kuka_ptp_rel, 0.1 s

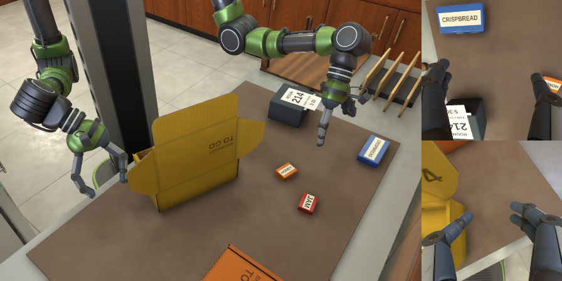R joints 15 -6 121 49 -89 74, 531 -228 132, 60 2 -80, -2 -100 -4, 59, tips 0 -39 145, 12 37 147, -12 37 147. L joints 21 28 83 34 -102 90, 640 389 122, 14 18 -97, 26 -96 -13, 126, tips 0 75 145, 12 -74 147, -12 -74 146. Torso joints 614. Base. Camera 1080 -267 733, -63 36 -68, 50 87 0

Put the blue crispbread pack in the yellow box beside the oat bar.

R: GRIP(59.6)
L: PTP_REL {A1 2.09, A2 2.42, A3 -5.01, A4 1.95, A5 3.10, A6 -3.13}
